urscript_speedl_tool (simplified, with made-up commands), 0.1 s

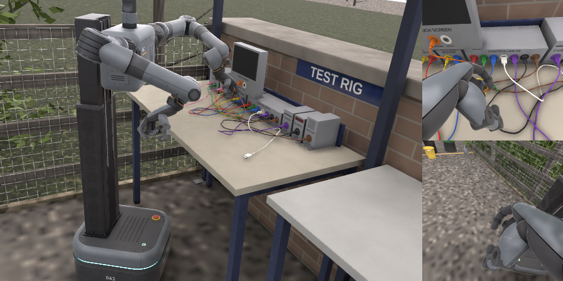R -161 578 1254, -2 88 -47, -94 15 31, 18, tips 17 23 108, 26 71 109, 6 44 75, -13 40 67. L 143 599 1857, 18 86 -48, -61 -29 -74, 20, tips 17 -21 108, 26 -71 109, 6 -44 75, -13 -40 67. Base. Camera 1568, 3 41 91, 100 -7 0

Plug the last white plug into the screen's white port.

right: speedl(in_tool([0.000, 0.000, 0.000, 0.00, 0.00, 0.00]), a=5)
right: rq_move(206)
right: set_thumb([0.000, 0.000, 0.000])
right: set_index([0.000, 0.000, 0.000])
right: set_middle([0.000, 0.000, 0.000])
right: set_ring([0.000, 0.000, 0.000])
left: speedl(in_tool([0.000, 0.000, 0.000, 0.00, 0.00, 0.00]), a=5)
left: rq_move(201)
left: set_thumb([0.000, 0.000, 0.000])
left: set_index([0.000, 0.000, 0.000])
left: set_middle([0.000, 0.000, 0.000])
left: set_ring([0.000, 0.000, 0.000])
set_base([0.000, 0.000, -0.42])
